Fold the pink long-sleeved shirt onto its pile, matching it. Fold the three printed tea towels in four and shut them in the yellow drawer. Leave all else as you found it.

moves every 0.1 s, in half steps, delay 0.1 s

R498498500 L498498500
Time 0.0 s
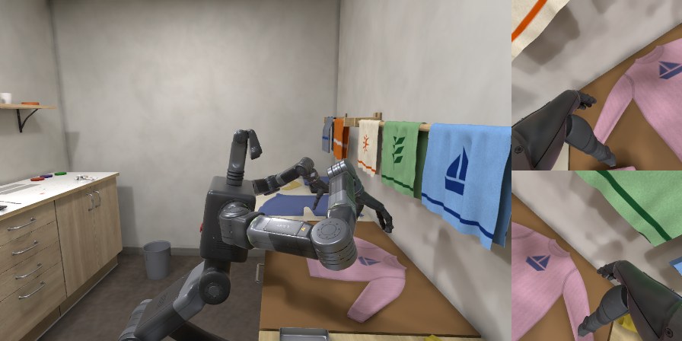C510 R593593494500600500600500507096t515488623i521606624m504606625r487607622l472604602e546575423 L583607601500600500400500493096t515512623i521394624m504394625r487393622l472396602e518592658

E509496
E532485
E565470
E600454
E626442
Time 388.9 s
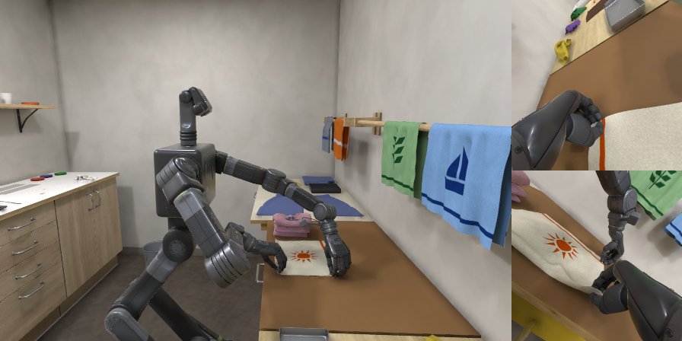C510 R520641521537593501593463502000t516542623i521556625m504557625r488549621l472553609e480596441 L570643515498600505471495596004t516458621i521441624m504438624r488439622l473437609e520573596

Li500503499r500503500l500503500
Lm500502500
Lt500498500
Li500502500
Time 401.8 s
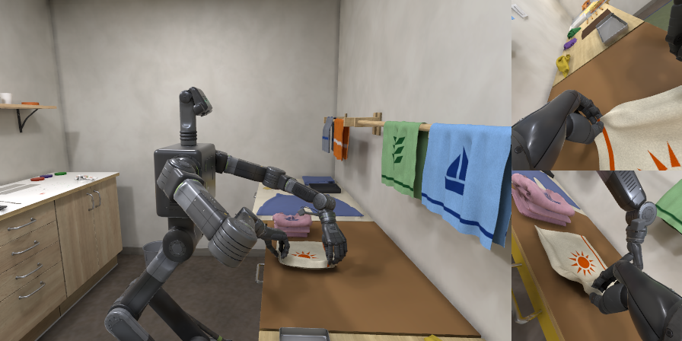C510 R521629525521597511586477546000t516542623i521556625m504557625r488549621l472553609e484576431 L569634522501600499485501599000t516457622i521441625m504443625r488446622l472445610e521571606

R499480514498484506500 L499464518
R499480514496484506500 L499466520
R501482514496484504500 L501468522
R501484514498486504500 L501472520
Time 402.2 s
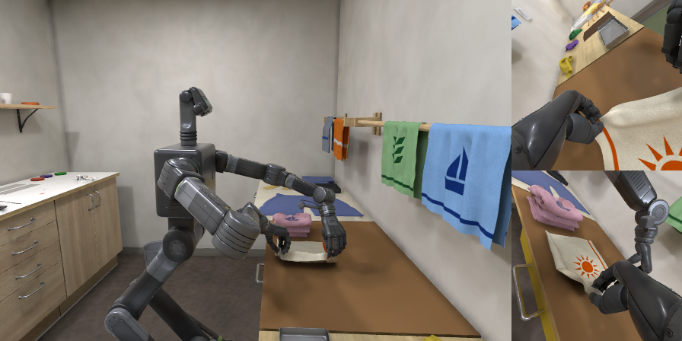C510 R521626528516598511581481556000t516542623i521556625m504557625r488549621l472553609e487571430 L569628525501600499485501599000t516457622i520441625m504443625r488447622l472445610e521568610

R499486512498488502500 L499478516500500502500
hold
hold
hold
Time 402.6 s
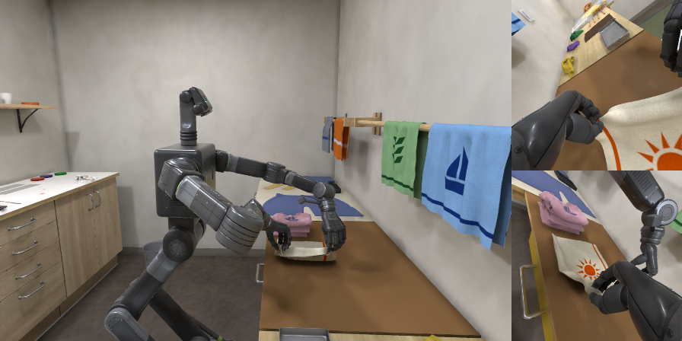C510 R521624529514598511577482561000t516542623i521556625m504557625r488549621l472553609e489568431 L569625527500600499485501599000t516457622i520442625m504443625r488447622l472445610e521566613

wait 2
R498498502
R496498504
hold
Lt501487494
hold
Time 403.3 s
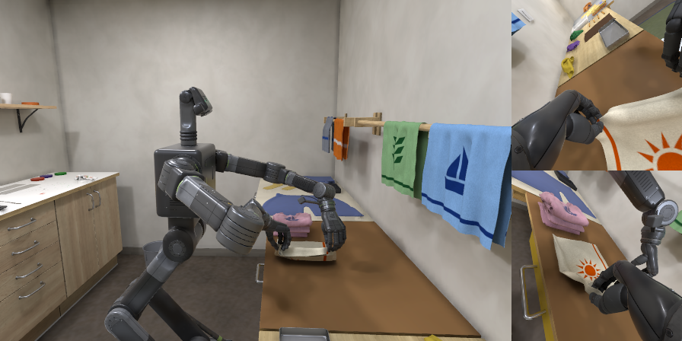C510 R521624530514598511577482561000t516542623i521556625m504557625r488549621l472553609e489568431 L569625527500600499485501599000t516457622i520442625m504444625r488447622l472445610e521566613

hold
Lt501487495
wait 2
Lm500504498r500501500l500501500
hold
R498496502500498500500 L498496504
R498492508500494502500e510482503 L500490508
R501486516498490502500e519478511 L501484512
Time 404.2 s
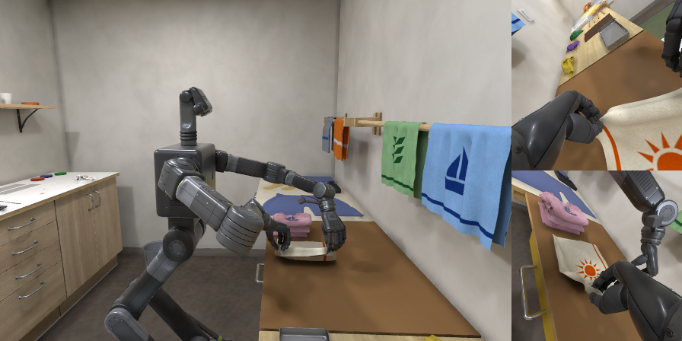C510 R520624530514598511577482561000t516542623i521556625m504557625r488549621l472553609e489568431 L569625527500600499485501599000t516457622i520442625m504444624r488448622l472446610e521566613

R501480524498486502500 L501478518498502498500
R502476528498484502500 L501474524
R502472534498480502500 L502470530498502500500
R502472540496478502500 L502468532498502500500
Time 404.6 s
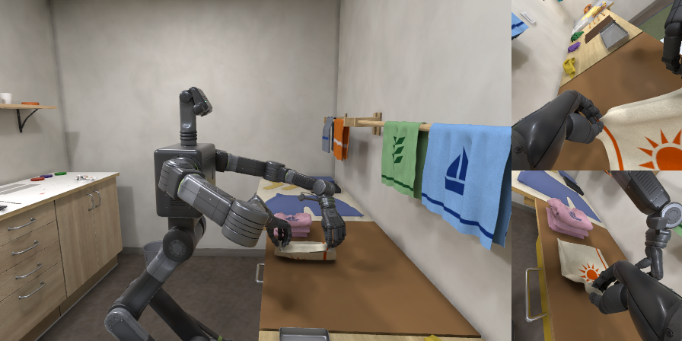C510 R521621533512599511572484568000t516542623i521556625m504557625r488549621l472553609e493564433 L570622530501600498486502599000t516457622i520442625m504444624r488448622l472446610e521565616

R503472546496474502500 L504472536498504500500
R503474550496472504500 L504474540496504500500
R503476552496470504500 L505476544496504500500e494490532
R503480554496472502500 L505478548496504500500
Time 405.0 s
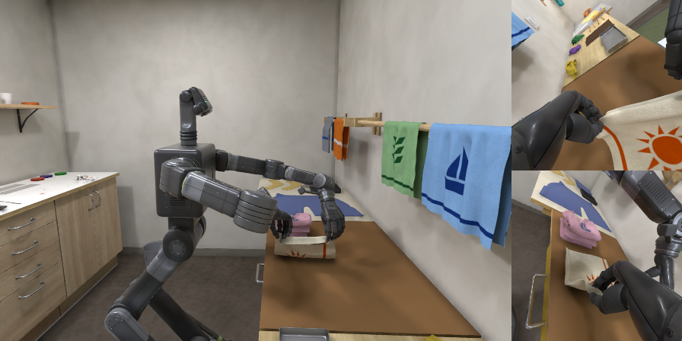C510 R522616541508599510560487579000t516542623i521557625m504557625r488549621l472553609e500557439 L570616536500600497488503599000t516457622i520442625m504444624r488448622l472446610e520563621

R503484556496472502500e541454556 L505482550498506498500
R503486558496472502500e540454560 L507484550496506498500
R505486558496470502500e536458560 L505488550496506500500
R505490558496472502500 L507492552496506500500
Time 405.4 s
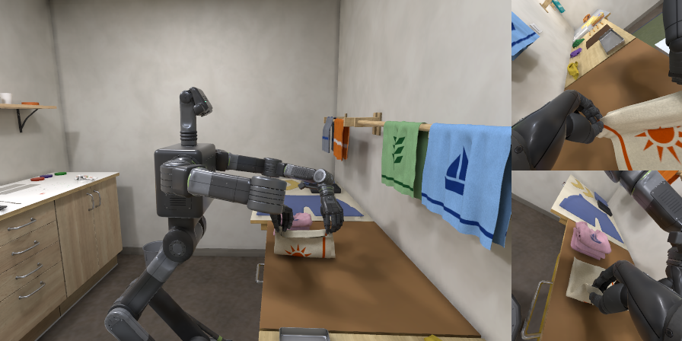C510 R523613551504600508545491589000t516542623i521557626m504557625r488549621l472553609e507549449 L572613545501600494492506599000t516457622i520442625m504444624r488448622l472446610e519562628

R503496556496474502500 L505500550
R503504554496474502500 L505506548498504500500
R503510554498476500500 L505514546496504500500
R503518554498476500500 L505520546496506500500
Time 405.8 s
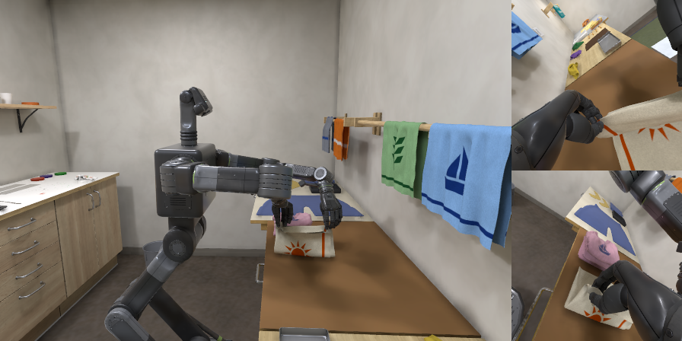C510 R524613562502600506528494596000t516542623i521557626m504556625r488549621l472553609e513544461 L573613555501600492495508600000t516457622i520442625m504444624r488448622l472446610e516564633

R501524552498476500500 L507526544498506500500
R503528550498476500500e516512561 L504528540498506500500
R503530546498478500500 L504530538498504500500
R503530544498480500500 L504532536496504500500
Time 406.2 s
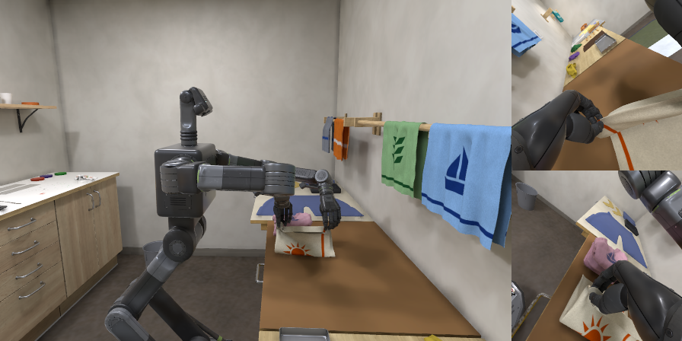C510 R525617572501600504513496599000t516542623i521557626m504556625r488549621l472553609e516546472 L574618564500600490499510599000t516457622i520442625m504444624r488448622l472446610e514567636

R500534540496482500500 L504534532
R500538540496484500500 L502538530496504498500e494516502
R500542536496484500500 L502538526496504498500
R500542532498486500500 L503540524
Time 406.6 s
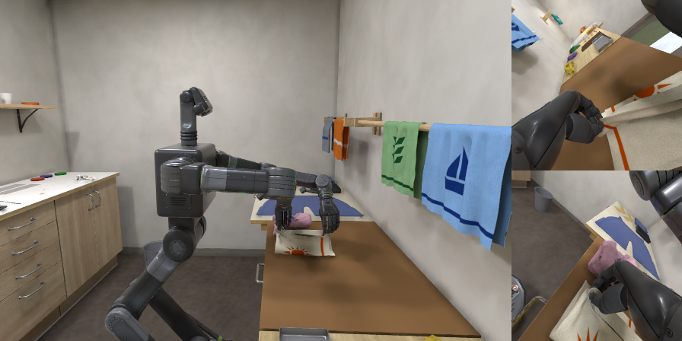C510 R526624581500600501500499600000t516542623i521557626m504556625r488549621l472553609e518552483 L575625570500599488501512599000t516457622i520442625m504444624r488448622l472446610e512571637

R500542528498488500500 L501540520498502500500
R499538522500490500500 L503536516
R499534518 L501532512
R499530514500496498500 L500526508
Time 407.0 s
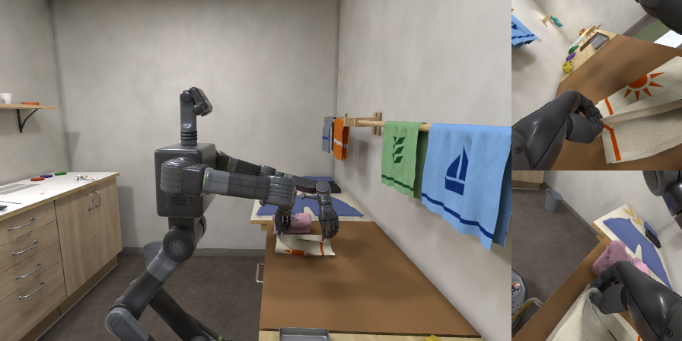C510 R526632587499600500491500600000t516542623i521557626m504556625r488549621l472553609e517560490 L576633575500599486503514599000t516457622i520442625m504444624r488448622l472446610e511574637

R497524510500496498500e493534514 L500520506
R496518506e492534508 L500514504
R496510500
hold
